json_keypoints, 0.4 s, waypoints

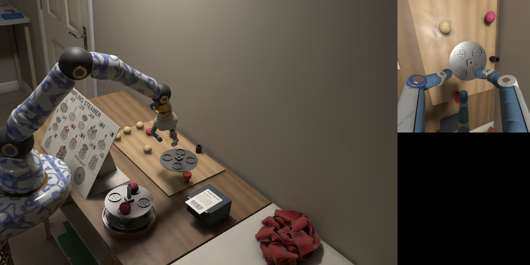R 600 -99 1014, 30 15 -94, 81 -56 17, 50, tips 0 -34 146, 28 17 146, -29 16 146. Base. Camera -189 -1107 1861, 58 62 -53, 76 -64 9
{"arm": {"points": [563.0, -116.7, 1127.2, 571.2, -79.3, 1008.2, 627.9, -118.6, 1020.4], "thumb": [0.0, -33.5, 145.9], "index": [28.3, 16.5, 146.5], "middle": [-28.6, 16.1, 146.3]}, "base": [0.0, 0.0, 0.000]}

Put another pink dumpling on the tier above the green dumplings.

{"arm": {"points": [670.0, -8.7, 1103.7, 671.9, 26.7, 983.8, 730.7, -9.8, 994.4], "thumb": [0.0, -33.6, 145.9], "index": [28.0, 16.2, 146.4], "middle": [-27.9, 15.8, 146.2]}, "base": [0.0, -0.2, 0.000]}
